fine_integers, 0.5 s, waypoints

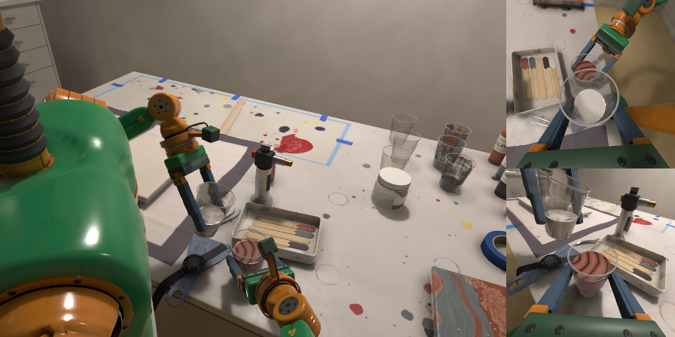R 318 153 812, 3 90 -44, 100 -3 0, 61. L 260 216 881, 23 -51 -83, -72 -66 21, 61. Camera 137 -286 1355, 31 76 -57, 94 -35 5
31815,15339,81168,-15572,-15174,-9803,6148,25960,21602,88128,24710,-10028,5950,6136

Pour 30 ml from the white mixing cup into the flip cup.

31838,15331,81156,-15578,-15177,-9796,5924,24996,16820,88948,23744,-10914,2400,5929
